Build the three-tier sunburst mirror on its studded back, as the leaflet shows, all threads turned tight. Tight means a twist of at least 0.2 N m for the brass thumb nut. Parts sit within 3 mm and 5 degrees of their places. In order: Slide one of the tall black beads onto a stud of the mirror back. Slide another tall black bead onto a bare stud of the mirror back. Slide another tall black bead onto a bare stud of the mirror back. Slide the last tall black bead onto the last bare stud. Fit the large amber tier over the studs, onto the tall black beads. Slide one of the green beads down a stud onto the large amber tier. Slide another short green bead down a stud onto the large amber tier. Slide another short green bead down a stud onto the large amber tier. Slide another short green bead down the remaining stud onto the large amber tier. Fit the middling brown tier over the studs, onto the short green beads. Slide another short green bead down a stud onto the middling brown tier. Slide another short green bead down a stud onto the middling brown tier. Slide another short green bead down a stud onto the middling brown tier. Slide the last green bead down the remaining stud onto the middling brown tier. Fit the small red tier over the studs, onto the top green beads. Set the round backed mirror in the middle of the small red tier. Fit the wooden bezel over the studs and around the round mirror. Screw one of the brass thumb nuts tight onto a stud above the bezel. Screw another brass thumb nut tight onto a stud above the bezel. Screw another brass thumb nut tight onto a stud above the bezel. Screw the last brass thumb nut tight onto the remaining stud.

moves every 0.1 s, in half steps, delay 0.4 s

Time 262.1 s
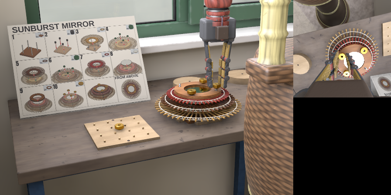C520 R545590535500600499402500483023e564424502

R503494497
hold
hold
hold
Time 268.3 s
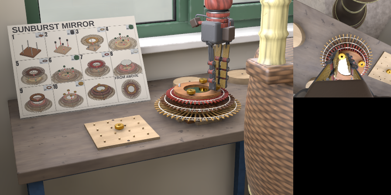C520 R545592534500600500429500429023e564425502

hold
hold
hold
hold
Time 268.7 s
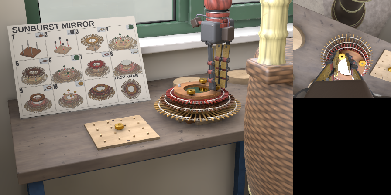C520 R545592534500600499428500431023e564425502

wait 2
R502496499500500500510
R502498499500498500500
R503498501503490501500
R503498501503452501500
R503498501500412500500
R502498499500390500500
R502496499500386500500
R503496497500386500500
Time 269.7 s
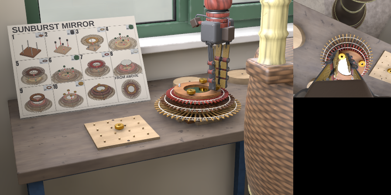C520 R545592535500600500432500427025e564425502

R503496497500386500500
R503498497500386500500
R502498499500386500500
R502498499500386500500
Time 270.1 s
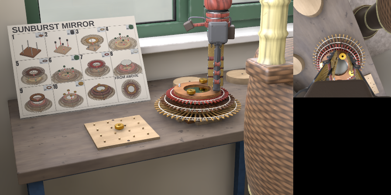C520 R545592535500600500502500400033e564425502

R502496499500386500500
R503496497500386500500
R504496499500384500500
R504498499500384500500
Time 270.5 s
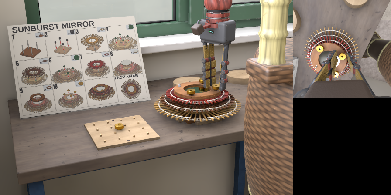C520 R545592535500600500575500433033e564424502

R502498499499386498500
R501498497499386498500
R501496497500386500500
R503498497500386500500
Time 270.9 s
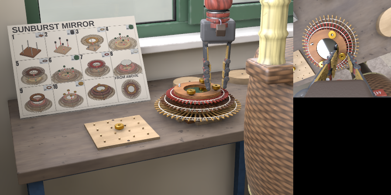C520 R545591535500600500600500510033e564424502

R504498499500386500500
R502498499500386500500
R502496499500386500500
R502496499500386500500
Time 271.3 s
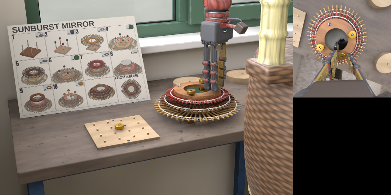C520 R545592535500600500561500579033e563424502

R502496499500386500500
R502496499500386500500
R503496497500386500500
R503498497500386500500
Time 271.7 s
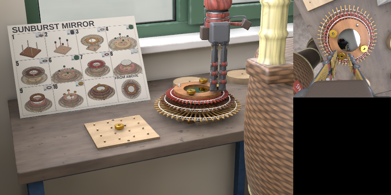C520 R545592535500600500494500600033e563424502

R502498499500386500500
R502496499500386500500
R502496499500392500500
R501496497500430500500
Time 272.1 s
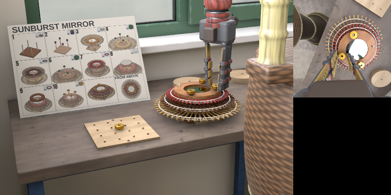C520 R545592535500600500417500556033e563424503

Re504508499
hold
R504498499
R504498499500500500484
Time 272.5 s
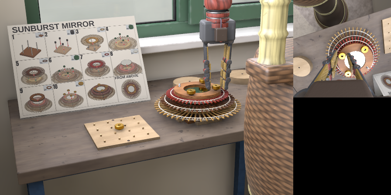C520 R545592535500600500401500489033e563424503

hold
R502496499500502500500
R501496497500504500500
R501496497501514502500
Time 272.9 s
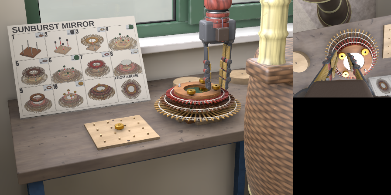C520 R545592535500600500403500477033e563424502

R502498499501550502500
R502498499500588500500
R502498499500608500493
R502498499500612500504
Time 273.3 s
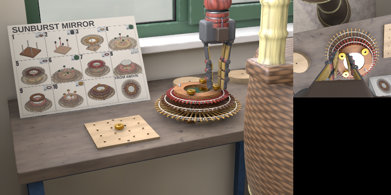C520 R545592535501600500402501479024e563424502

R502498499500614500500
R502498499500614500500
R500498500500614500500
R500498500500614500500
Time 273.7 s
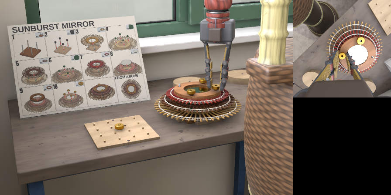C520 R545592535500600500408500540023e564424502

R500498500500614500500
R500498500502614499500
R500498500503614501500
R501498502503614501500
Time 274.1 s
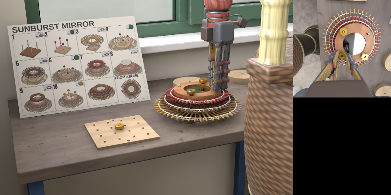C520 R545592535500600500466501594023e564424502

R501498502501614502500
R501498502501612502500
R501498502502612499500
R501498502502614499500
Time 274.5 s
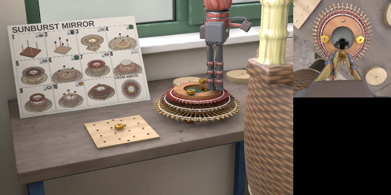C520 R545592534500600500545500589023e563424502

R501498504503614501500
R503496503503614501500
R503496503503614501500
R501496502502614499500
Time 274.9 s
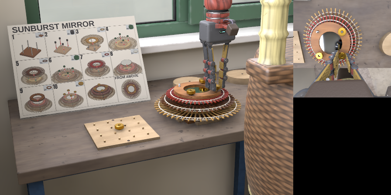C520 R545592534500600499592500539023e563425502

R501496502502614499500
R501496502502614499500
R501496502503614501500
R503496501503614501500
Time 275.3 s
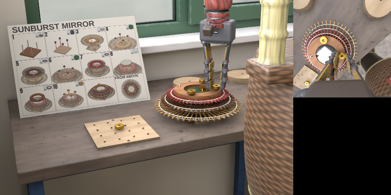C520 R545592535500600499587499450023e564425502

R503496501503614501500
R502496499502614499500
R502496499502612499500
R502496499502606499500
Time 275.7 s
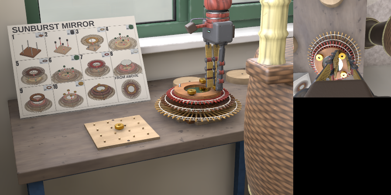C520 R545592535500600499523499403023e564425502

R502496499500568500500
R501496497500528500500
hold
hold
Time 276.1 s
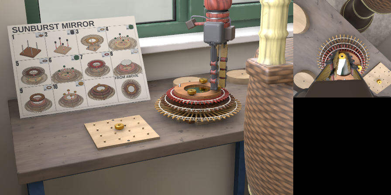C520 R545592535500600500446500416023e564425502

R502496499500498500510
R502496499500490500500
R502496499501452502500
R502496499501412502500
R502496499500390500500
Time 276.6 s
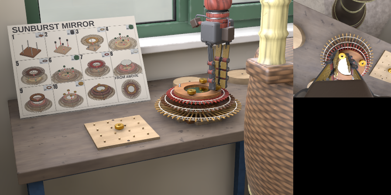C520 R545592535500600499429500429023e564425502

R503498497500386500500
R503498497500386500500
R503498497500386500500
R502496499500386500500
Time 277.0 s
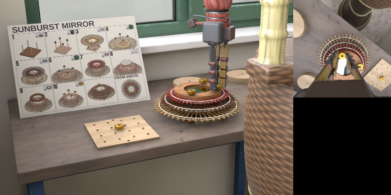C520 R545592535500600500455500411029e564425502

R502496499500386500500
R502498499500386500500
R504498499500386500500
R502496499500386500500
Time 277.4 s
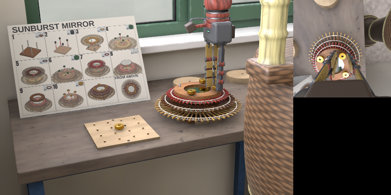C520 R545592535500600500534500406033e564425502

R502496499500386500500
R502498499500386500500
R503498497498386501500
R502496499498386501500
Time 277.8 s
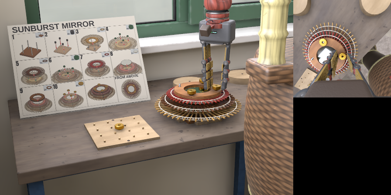C520 R545592535500600500588500452033e564425502

R502496499500386500500
R502498499500386500500
R503498497500386500500
R503498497500386500500
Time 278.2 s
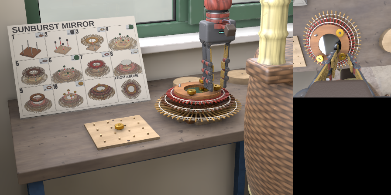C520 R545592535500600500591500540033e564425502

R503496497500386500500
R502496499500386500500
R502496499501386502500
R502498499500386500500
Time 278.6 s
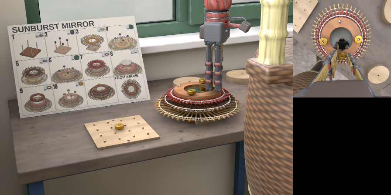C520 R545592535500600500533500594033e564425502

R502498499500386500500
R501498497500386500500
R501496497500388500500
R503496497500388500500
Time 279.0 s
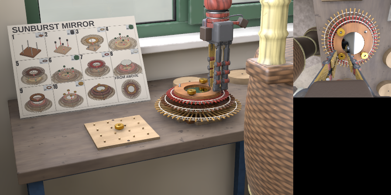C520 R545592535500600500454500589033e564424502

R504496499500394500500
R504498499500430500500
hold
hold
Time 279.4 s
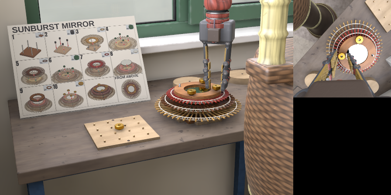C520 R545592535500600500404500527033e563424502

hold
R502496499501502502484
hold
R501496497500504500500
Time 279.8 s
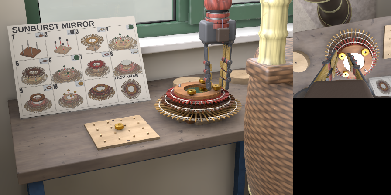C520 R545592535501600500403501476033e563424503

R501498497500512500500
R502498499500548500500
R504496499500588500500
R502496499500610500500
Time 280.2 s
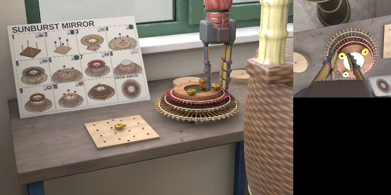C520 R545592535500600500403500477033e564424503

R502496499500612500500
R502496499500614500493
R500496500500614500504
R500496500500614500500
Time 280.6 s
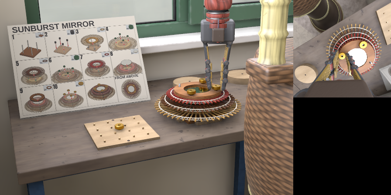C520 R545592535500600500402500520023e563424503

R500496500501612502500
R500496500503614501500
R500496500500614500500
R498496501500614500500
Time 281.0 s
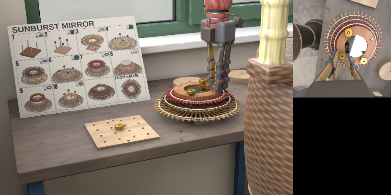C520 R545592535501600500447501585023e563425503

R498496501501614502500
R499496503503614501500
R499496503503612501500
R499496503503612501500
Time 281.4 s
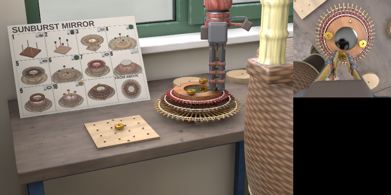C520 R546592535501600499525501597023e563425503

R501496502503614501500
R501496502503614501500
R501496502502614499500
R501496502500614500500
